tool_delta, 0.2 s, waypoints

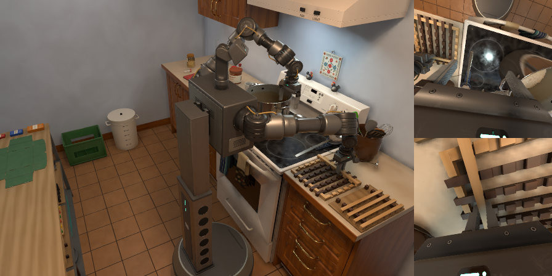R 715 1051 1250, 0 100 0, -89 0 -45, 15. L 433 729 1448, 0 100 0, -47 0 88, 110. Base. Camera 2000, -1 55 83, 100 1 0

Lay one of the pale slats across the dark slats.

R499500535500499501485 L500500500 B500500500
